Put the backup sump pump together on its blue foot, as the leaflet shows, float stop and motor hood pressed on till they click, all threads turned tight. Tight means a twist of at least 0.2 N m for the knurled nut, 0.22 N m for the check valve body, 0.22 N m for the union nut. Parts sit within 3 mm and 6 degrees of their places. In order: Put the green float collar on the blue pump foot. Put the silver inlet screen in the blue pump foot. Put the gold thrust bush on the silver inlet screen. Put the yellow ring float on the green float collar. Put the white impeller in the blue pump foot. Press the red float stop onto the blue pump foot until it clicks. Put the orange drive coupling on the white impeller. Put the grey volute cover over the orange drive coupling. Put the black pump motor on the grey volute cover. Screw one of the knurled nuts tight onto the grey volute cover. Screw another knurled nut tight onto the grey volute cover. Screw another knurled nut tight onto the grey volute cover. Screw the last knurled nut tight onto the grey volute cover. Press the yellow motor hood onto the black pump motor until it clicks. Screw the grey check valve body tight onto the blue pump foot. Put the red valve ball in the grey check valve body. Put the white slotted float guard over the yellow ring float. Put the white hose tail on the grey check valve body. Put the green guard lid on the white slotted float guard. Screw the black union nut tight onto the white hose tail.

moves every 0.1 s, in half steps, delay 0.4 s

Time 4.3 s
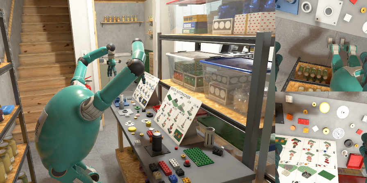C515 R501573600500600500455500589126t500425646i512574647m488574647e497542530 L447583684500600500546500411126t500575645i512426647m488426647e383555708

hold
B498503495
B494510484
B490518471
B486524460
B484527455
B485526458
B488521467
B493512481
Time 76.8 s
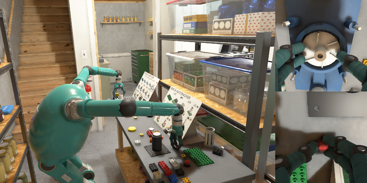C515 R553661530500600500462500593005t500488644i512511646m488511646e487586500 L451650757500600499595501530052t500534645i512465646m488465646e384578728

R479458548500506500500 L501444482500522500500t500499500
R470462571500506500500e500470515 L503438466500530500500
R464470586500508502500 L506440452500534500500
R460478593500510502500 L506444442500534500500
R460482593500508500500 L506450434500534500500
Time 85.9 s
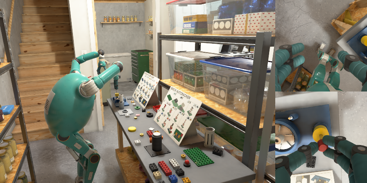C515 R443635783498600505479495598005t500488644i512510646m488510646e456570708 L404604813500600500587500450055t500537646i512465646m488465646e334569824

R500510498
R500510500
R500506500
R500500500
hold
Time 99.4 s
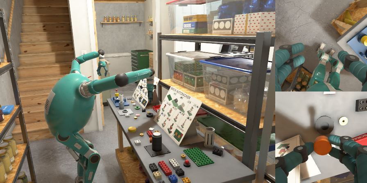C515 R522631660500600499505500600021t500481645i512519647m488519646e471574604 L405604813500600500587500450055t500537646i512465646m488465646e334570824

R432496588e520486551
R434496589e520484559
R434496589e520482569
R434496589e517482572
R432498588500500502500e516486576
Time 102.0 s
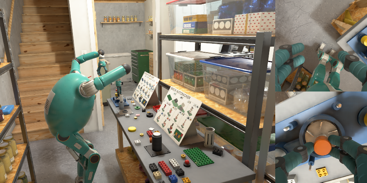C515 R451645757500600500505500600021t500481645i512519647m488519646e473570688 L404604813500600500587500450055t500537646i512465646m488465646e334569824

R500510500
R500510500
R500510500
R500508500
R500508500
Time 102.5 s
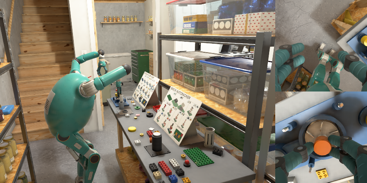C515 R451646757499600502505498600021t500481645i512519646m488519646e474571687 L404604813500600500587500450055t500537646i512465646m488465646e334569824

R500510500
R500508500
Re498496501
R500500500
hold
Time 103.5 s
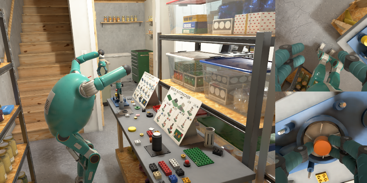C515 R451650757499600502505498600021t500481645i512519646m488519646e474572687 L404604813500600500587500450055t500537646i512465646m488465646e334570824

Rt500502500i500498500m500499500
Rt500499500i500501500m500501500
Rt500498500i500502500m500502500
Rt500497500i500503500m500503500
Rt500495500i500504500m500505500
Rt500486500i500513500m500513500
Rt500481500i500519500m500519500
Ri500515500m500515500
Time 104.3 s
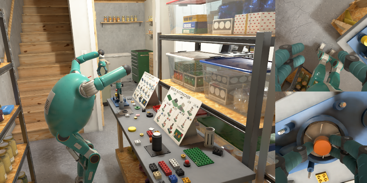C515 R451650757499600502505498600024t500479646i512521646m488521646e474572687 L404604813500600500587500450055t500537646i512465646m488465646e334570824

Ri500509500
hold
hold
R500496500i500501500
R500482500
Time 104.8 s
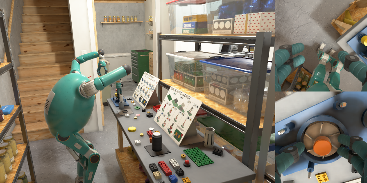C515 R451650757499600502505498600059t500462646i512537647m488537646e474572687 L404604813500600500587500450055t500537646i512465646m488465646e334570824

R502462499
R505438495
R512420486500496500500
R527420466
R543434443500496500500
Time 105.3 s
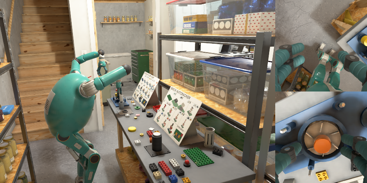C515 R451647757499600502505498600065t500458646i512540647m488540646e474571687 L404604813500600500587500450055t500537646i512465646m488465646e334570824

R556456427500494500500
R562474419498494500500e522490413
R567484416498496500500e519496408
R567486416498496500500e515500409
R567488414498496501500e510506410
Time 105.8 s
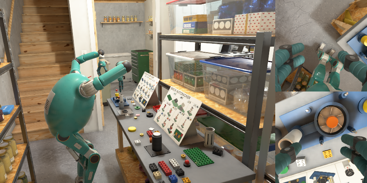C515 R459628748499600503502497600065t500458646i512541647m488540646e476564676 L404604813500600500587500450055t500537646i512465646m488465646e334570824

R565486415500494500500e503504414
R565488415498494500500
R567486416498496500500
R567488416498496500500
R567490416500496500500
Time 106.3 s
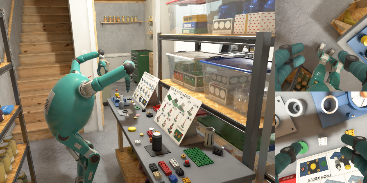C515 R477624724499600502497498600065t500458646i512541647m488540646e481563651 L404604813500600500587500450055t500537646i512465646m488465646e334569824

R566492418500496500500e485508436
R569494416498494500500e484506442
R569496416499494498500
R569500416499496498500
R571500417498496500500
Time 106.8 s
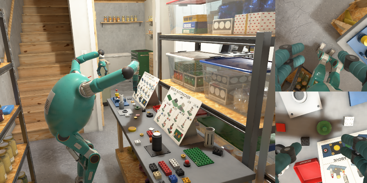C515 R495621701499600502493498600065t500458646i512541647m488540646e480567629 L404604813500600500587500450055t500537646i512465646m488465646e334569824

R570498419500496500500
R569500416500496498500
R569500416499496498500e489504479
R571500417499496498500
R568498420499496498500
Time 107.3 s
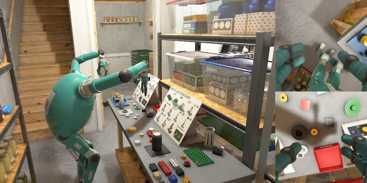C515 R515620678499600501488499599065t500458646i512541647m488540646e477570615 L404604813500600500587500450055t500537646i512465646m488465646e334569824

R559498428
R548500440
R536500457
R523500473
R512500486
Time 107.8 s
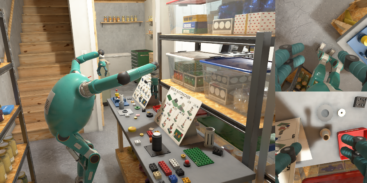C515 R533620655500600501484499599065t500458646i512541647m488540646e475573610 L404604813500600500587500450055t500537646i512465646m488465646e334569824

hold
hold
hold
B499498499
B497494495
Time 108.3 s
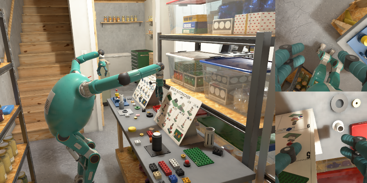C515 R540620647500600500484500599065t500458646i512541647m488540646e476574611 L404604813500600500587500450055t500537646i512465646m488465646e334569824

B494487490
B490481485
B487475481
B485471477
B484468475
B483467474
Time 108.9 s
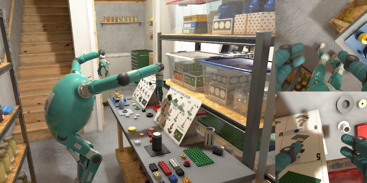C515 R539619639500600500486500599065t500458646i512541647m488540646e475574606 L407604809500600499586500448055t500537646i512465646m488465646e336569821

B483466473
B483467474
B484469476
B486472478
B488477481
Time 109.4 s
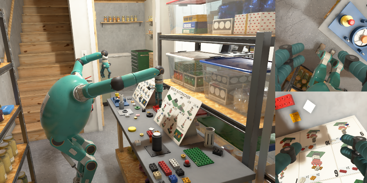C515 R535620604500600500496500600065t500458646i512541647m488540646e468574579 L418604785500600500581500441055t500537646i512465646m488465646e348569805

B490482485
B494488490
B497494496
hold
hold
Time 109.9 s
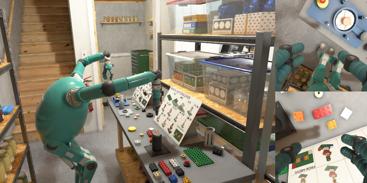C515 R527620572500600500504500600065t500458646i512541647m488540646e458574552 L426604762500600500575500434055t500537646i512465646m488465646e359569788

hold
hold
R501506473 L512510478500502500500
R499512448 L525524457500506500500
R499518423 L537536435500510500500
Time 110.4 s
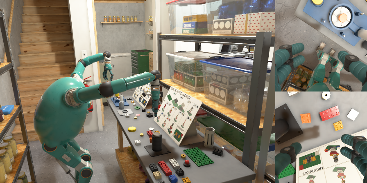C515 R526620568500600500505500600065t500458646i512541647m488540646e455574546 L427604759500600500575500433055t500537646i512465646m488465646e360569784

R498524409 L542540424500514500500
R497528404 L543542418500516500500
R499530407 L545544419500516500500e572478477
R500530419 L545544419499516498500
R499528432 L547542419499516498500
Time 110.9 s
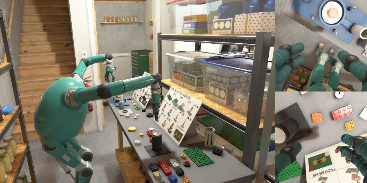C515 R525622556500600500505500600065t500458646i512541647m488540646e453575544 L433610749500600500571500429055t500537646i512465646m488465646e367568783

R498524452 L545544419500516500500
R499518473 L545544421500516500500
R501510488 L545542419498514500500e580498454
L547542419499516498500e577498447
L547542419500516498500
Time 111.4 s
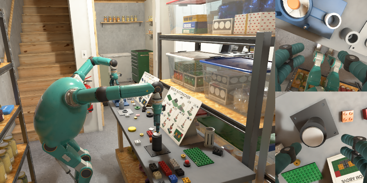C515 R525630534500600500505500600065t500458646i512541647m488540646e451579540 L446622726500600500559500419055t500537646i512465646m488465646e387563777

L545542419500516500500
L545542419499516498500
L544544424499514498500
L537546435498510500500
L527546451500506500500
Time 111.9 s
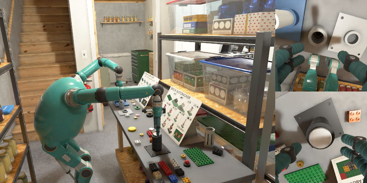C515 R525632531500600500505500600065t500458646i512541647m488540646e451580540 L459634704499600501546501411055t500537646i512465646m488465646e411563763

L515540473e523516473
L507530489e509506488
L500516498e502504499
hold
L500500500
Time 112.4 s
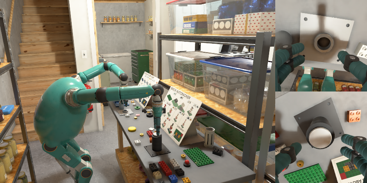C515 R525632531500600500505500600065t500458646i512541647m488540646e451580539 L469646687499600500537501407055t500537646i512465646m488465646e427570748

hold
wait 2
R500500502
hold
hold
R502500500
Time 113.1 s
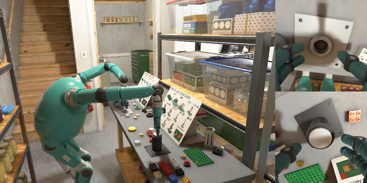C515 R525632531500600500505500600065t500458646i512541647m488540646e451580540 L469649686500600500538500407055t500537646i512465646m488465646e429572746

hold
hold
L498510500
L496520499
L497528497
L499532498499500498500
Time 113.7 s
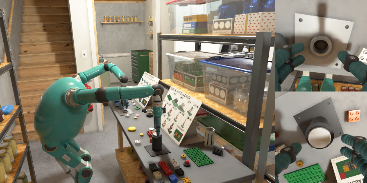C515 R525632532500600500505500600065t500458646i512541647m488540646e451580540 L469649686500600500538500407055t500537646i512465646m488465646e429572746

L498532500
L500526500
L500518500
L500512500
L500506500
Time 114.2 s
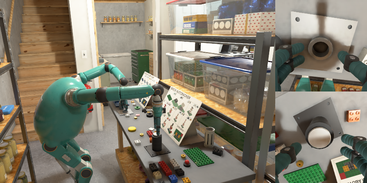C515 R525632532500600500505500600065t500458646i512541647m488540646e451580540 L469655686500600500538500407055t500537646i512465646m488465646e430574746

hold
hold
Lt500495500i500505500m500505500
hold
Lt500495500
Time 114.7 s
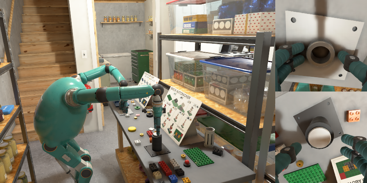C515 R525632532500600500505500600065t500458646i512541647m488540646e451580540 L469659686501600500538499407055t500537646i512464646m488465646e430577746

Lt500495500i500505500m500505500
Lt500494500i500505500m500505500
Lt500494500i500505500
Lt500499499i500500501m500500501
L500502500t500494498i500503499m500504499
Lt500489497i500507498m500508498
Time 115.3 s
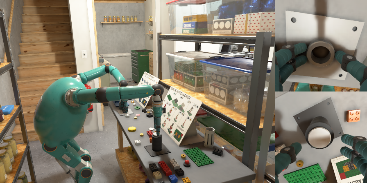C515 R525632532500600500505500600065t500458646i512541647m488540646e451580540 L469659686501600500538500407045t500531646i512469646m488469646e430577746

Lt500485496i500510497m500511497
L500492500m500510498
L500478500i500510498m500510498
L500452500
L500426502
L499410512e475450508
L497406528e468454519
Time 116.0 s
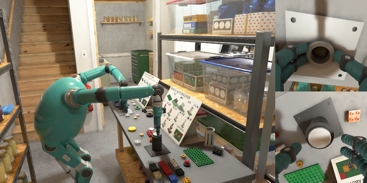C515 R525632532500600500505500600065t500458646i512541647m488540646e451580540 L469658686500600500538500407040t500529645i512472646m488471646e430577746

L491414551e457464539
L487434577500498502500e450476551
L483452591
L483464599
L483470601
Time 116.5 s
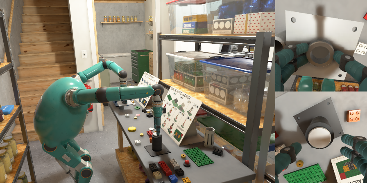C515 R525632532500600500505500600065t500458646i512541647m488540646e451580540 L468637690501600500538499407040t500529645i512472646m488471646e425567749

L478476602
L476482601e436502548
L476488603e435504543
L472496602e436512542
L470502604e437516538
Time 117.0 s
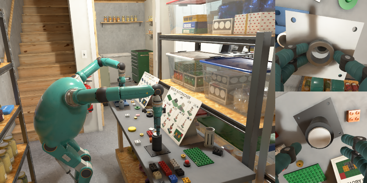C515 R525632532500600500505500600065t500458646i512541647m488540646e451580540 L463625716501600499538499408040t500529645i512472646m488471646e409564765

L471514600502500500500
L473534590
L478554569
L487564542
L496560517
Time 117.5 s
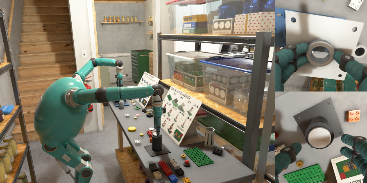C515 R525632532500600500505500600065t500458646i512541647m488540646e451580540 L455624744500600499538499408040t500529645i512472646m488471646e390567777

L499546504
L500528500
hold
hold
hold
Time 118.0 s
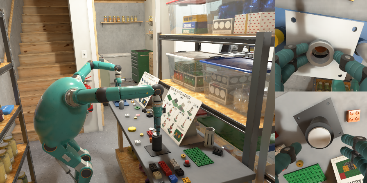C515 R525632532500600500505500600065t500458646i512541647m488540646e451580540 L451639757500600500538500408040t500529645i512472646m488471646e381573783

hold
L500500500
L498504500
L497506497
L497508497
L498510500
L500510502
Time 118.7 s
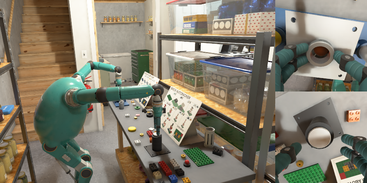C515 R525632532500600500505500600065t500458646i512541647m488540646e451580540 L451641757500600500538500408040t500529645i512472646m488471646e381574783

L500510500
L500510500
L500510500
L500508500
L500508500
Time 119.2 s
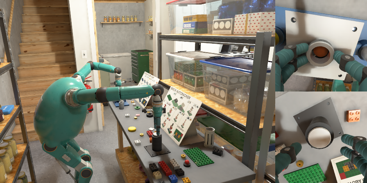C515 R525632532500600500505500600065t500458646i512541647m488540646e451580540 L451643757500600500538500408040t500529645i512472646m488471646e381575783

L500510500e505496497
L500510500
L500508498
L498510500
hold
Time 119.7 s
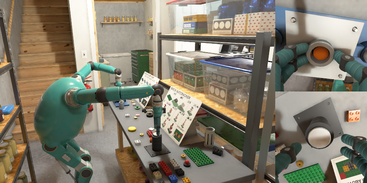C515 R525632532500600500505500600065t500458646i512541647m488540646e451580540 L451646757500600500538500408040t500529645i512472646m488471646e382576784

L500500500
hold
hold
hold
L500500502
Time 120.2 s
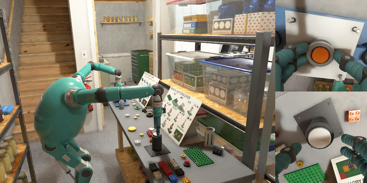C515 R525632532500600500505500600065t500458646i512541647m488540646e451580540 L451648756501600500538500408040t500528645i512472646m488471646e382576783

hold
R498502500
R495510497
R491520494
R493532494
R497540497
R498538500
R500532500
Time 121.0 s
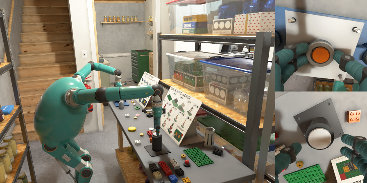C515 R525633531500600500505500600065t500458646i512541647m488540646e451580539 L451648757500600500538500408040t500528645i512472646m488471646e382576783

R500522500
R500514500
R500508500
hold
R500500500
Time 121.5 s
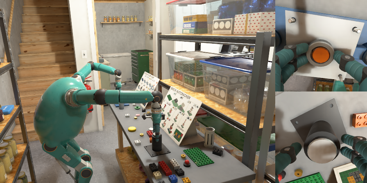C515 R524642531500600500505500600065t500458646i512541647m488540646e450582537 L451648757500600500538500408040t500528645i512472646m488471646e382576783

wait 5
R500500498t500505500i500495500m500495500 Lt500491498i500507498m500508498
Lt500497500i500502500m500502500
Rt500505500i500495500 Lt500501500i500499500m500499500
Rt500505500i500495500m500495500 Lt500502500i500498500m500498500
Rt500505500i500495500m500495500 Lt500503500i500497500m500497500
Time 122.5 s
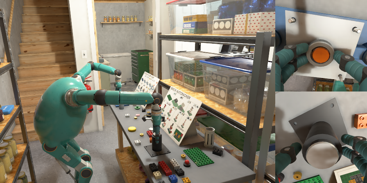C515 R524644531500600500505500600065t500458646i512541647m488540646e450583537 L451648757500600500538500408040t500528645i512472646m488471646e382576783

Rt500505500i500500499m500500501 Lt500505500i500496500m500496500
Rt500507498i500495499m500495499 Lt500505500i500496500
Rt500519495i500485497m500485497
Rt500530489i500475494m500475493
Rt500532488i500473493m500473493
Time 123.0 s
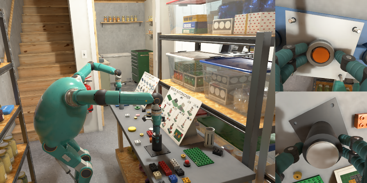C515 R524644531500600500505500600053t500465646i512535647m488535646e450583537 L451648757500600500538500408045t500531646i512470647m488469647e382576783

R498494500t500532488i500473493m500473493 L498498500m500499500
R500482502 L498484501500502500500
R498464508 L495468503500506500500
R494444532500504498500 L491452504500518500500
R490434557500506498500 L484440506500528500500
R486446581500506500500 L479430509500534500500
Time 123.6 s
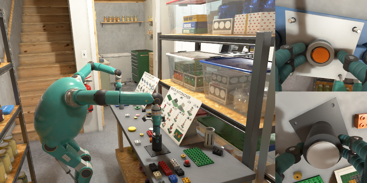C515 R524644530500600500505500600049t500468645i512534646m488534646e450583537 L451648757500600500538500408053t500536646i512466646m488466646e382576783

R482464595500506500500 L477426511500536502500
R480478602500508502500 L477426509500538502500
R482480605502508500500e508486510 L477426509500538502500
R482480605502506500500 L477426511500538500500
R480480602502508500500 L477428511500536500500e484482496
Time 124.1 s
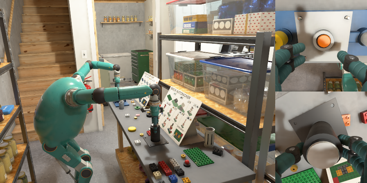C515 R522633541500600500509500600049t500468645i512534646m488534646e447580536 L448634758501600500520500402053t500536646i512466646m488466646e377573784

R481480600501508502500 L480436507500532500500
R483480601500508500500 L484446506500526502500
R483480601500508500500 L488462505500520502500
R482478603502506500500 L493476504500512500500
R482478603502506500500 L495488503500506500500
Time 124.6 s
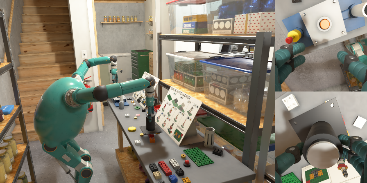C515 R517629569500600500516500599049t500468645i512534646m488534646e449577539 L441614760500600500484500401053t500536646i512466646m488466646e371570783

R482478603500508500500e533484548
R483476601500508500500e534482554
R484476597500506500500e531482555
R486480587502506500500
R488482571502506500500
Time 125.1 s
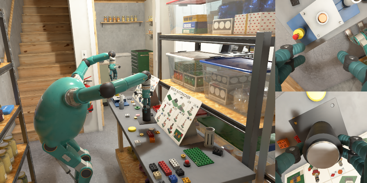C515 R512624597500600500523500597049t500468645i512534646m488534646e457575548 L439604761500600500468500405053t500536646i512466646m488466646e370568783

R491488551
R494488533
R496490516
hold
R500494500
